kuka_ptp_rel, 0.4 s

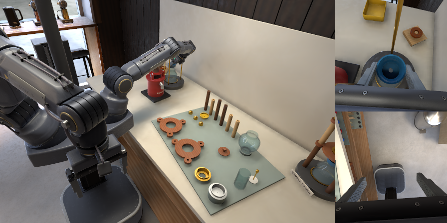R joints -33 38 -14 75 -10 76 25, 510 -57 318, 0 0 -100, 0 -100 0, 110. L joints 97 55 -33 37 -6 67 87, -251 773 163, -63 -10 -77, -16 99 0, 58. Torso joints 580. Base. Camera 851 -121 781, -63 50 -60, 60 80 4

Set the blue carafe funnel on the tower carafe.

L: PTP_REL {A1 -0.01, A2 0.92, A3 0.02, A4 -0.17, A5 0.08, A6 -0.54, A7 0.52}
L: GRIP(48.7)
